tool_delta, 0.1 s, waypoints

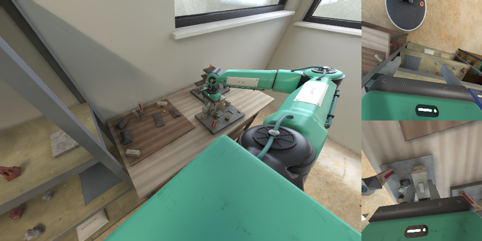R 179 524 585, 0 100 0, -54 0 84, 33. L -383 256 -65, 0 100 0, -75 0 -66, 110. Base. Head -41 48. Camera 1478, 0 75 67, 100 0 0

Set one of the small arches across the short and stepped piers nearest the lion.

R497499507500500500490 L500500500500500500500 B500500500 E501500
